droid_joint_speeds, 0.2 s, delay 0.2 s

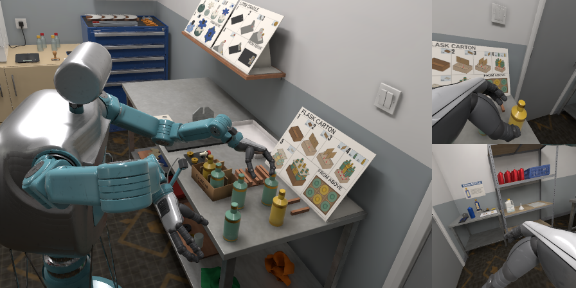R joints 138 41 -129 144 65 -113 -147, 456 -308 221, 77 -15 -61, -19 -98 0, 96, tips 15 -12 123, 21 106 124, 4 106 125. L joints 65 19 -40 88 32 -64 80, 689 52 177, 25 -71 -66, -94 -34 1, 58, tips 15 -10 125, 21 -83 126, 5 -83 125. Torso joints 232. Base. Camera 387 -973 872, 11 86 -49, 99 -8 8

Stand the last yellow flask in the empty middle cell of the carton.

[0.00, -0.01, 0.00, 0.00, 0.01, 0.00, 0.01, 0.00, 0.000, 0.000, 0.000, 0.000, 0.000, 0.000, 0.000, 0.000, 0.000, 0.31, -0.39, -0.03, -0.86, 0.01, 0.29, -0.21, 0.40, 0.000, 0.000, 0.000, 0.000, 0.000, 0.000, 0.000, 0.000, 0.000, 0.000, 0.000, 0.000, 0.00]
